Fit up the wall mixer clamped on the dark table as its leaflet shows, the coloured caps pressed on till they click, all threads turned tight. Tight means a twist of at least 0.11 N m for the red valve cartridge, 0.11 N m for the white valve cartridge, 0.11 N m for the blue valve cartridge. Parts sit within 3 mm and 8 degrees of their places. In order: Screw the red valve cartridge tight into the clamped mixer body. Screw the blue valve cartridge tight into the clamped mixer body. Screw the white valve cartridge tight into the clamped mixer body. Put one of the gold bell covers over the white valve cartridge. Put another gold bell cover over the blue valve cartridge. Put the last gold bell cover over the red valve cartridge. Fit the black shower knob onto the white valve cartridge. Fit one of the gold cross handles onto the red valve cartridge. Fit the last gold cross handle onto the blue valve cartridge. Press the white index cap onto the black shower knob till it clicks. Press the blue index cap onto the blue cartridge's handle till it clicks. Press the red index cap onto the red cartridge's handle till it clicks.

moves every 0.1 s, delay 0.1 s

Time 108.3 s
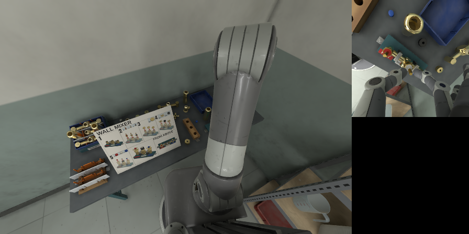C554 R581671380508598517540481590015t500480676i530624657m500518678r470623659e531534313

R502500500500458501500r500503497e524499495
R501500500500458500500
R501500500500458500500
R502500500500457501500
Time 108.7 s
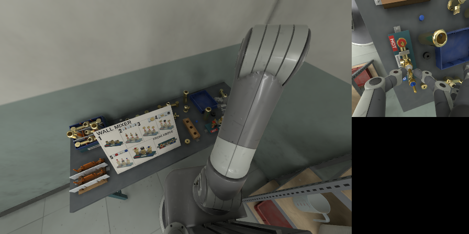C554 R581671380496598518477482595015t500480676i530624657m500518678r470622659e543533310

R502500500500455501500
R501500502500453500500
R501500502500450500500
R501500501500449501500t500504500m500495500r500502498
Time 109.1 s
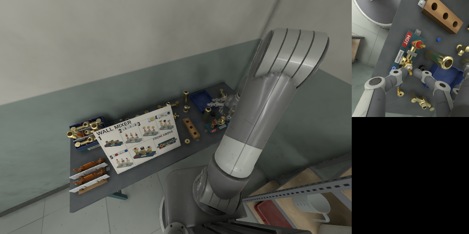C554 R582671380485598511420482557015t500480676i530624657m500518678r470622659e552535311

R501500501500449501500
R500500502500453500500t500504500m500494500
R499501502500461500500t500504500m500498499r500503497
R500500501500473500500t500504500m500500499
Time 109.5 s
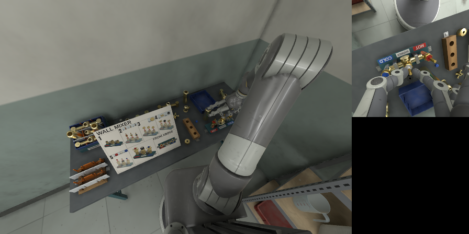C554 R582671380481598498403481488007t500483676i530624657m500514679r470621660e560539314

R500500500500488500500t500504498i500499501m500491496r500503497
Rt500510495i500497503m500479491r500499500
Rt500516492i500494505m500470485r500496503
Rt500517492i500492506m500472486r500494505
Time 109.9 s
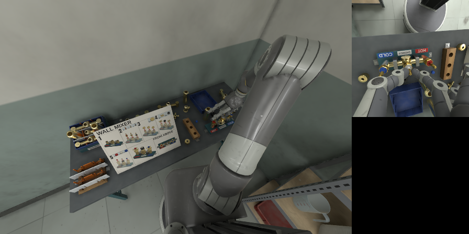C554 R582671380482598494406481471003t500485675i530623658m500511677r470617663e561540315

R501499500500504500500i500492506r500495504e496499502
R500499500500515500500i500492506r500496502
R500500500500528500500i500492505r500497502
R500500499500541500500i500492505r500497502
